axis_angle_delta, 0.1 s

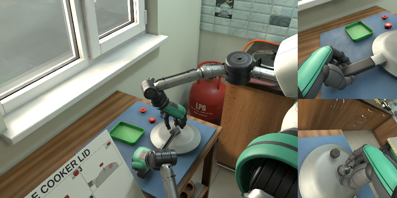R 502 -47 79, 0 0 -100, -71 -70 0, 23, tips 16 21 125, 15 73 125, 7 44 73, -10 41 63, -22 40 56. L 477 145 45, 9 -40 -91, -99 -12 -4, 26, tips 16 -25 124, 22 -66 126, 4 -66 125, -12 -66 122, -27 -65 110. Base. Camera -2 690 819, 54 -62 -56, -76 -64 -3

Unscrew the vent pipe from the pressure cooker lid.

right position: 0.0 0.0 0.0; gripper: 2.3; thumb: 0.0 0.0 0.0; index: 0.0 0.0 0.0; middle: 0.0 0.0 0.1; ring: 0.0 0.0 0.3; little: 0.0 0.0 0.2
left position: 0.0 0.0 0.0; rotation: 0.08 0.19 0.98 0.1; gripper: 1.1; thumb: 0.2 -3.2 -1.2; index: -0.1 1.7 -0.5; middle: 0.0 0.8 -0.3; ring: 0.1 0.5 -0.1; little: 0.0 0.2 -0.1
base: 0.0 0.0 0.0
